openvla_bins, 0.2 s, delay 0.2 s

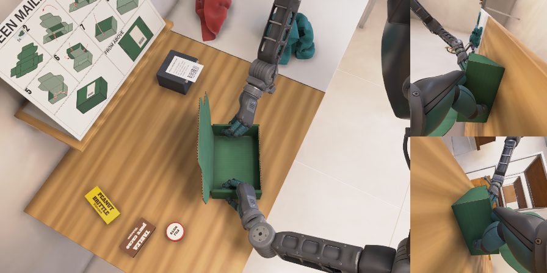R 81 -21 1226, -64 51 57, 8 78 -62, 6, tips 15 39 124, 21 59 124, 4 61 124, -13 62 122. L 74 180 1133, -59 3 80, -22 96 -20, 8, tips 20 -33 124, 20 -56 123, 4 -57 123, -12 -56 121. Base. Camera 1138, -4 -42 -91

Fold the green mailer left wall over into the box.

128 111 135 129 139 152 0 128 128 128 128 128 128 128 128 128 128 128 128 107 105 139 128 137 151 0 128 128 128 128 128 128 128 128 128 128 129 128 128 128 128
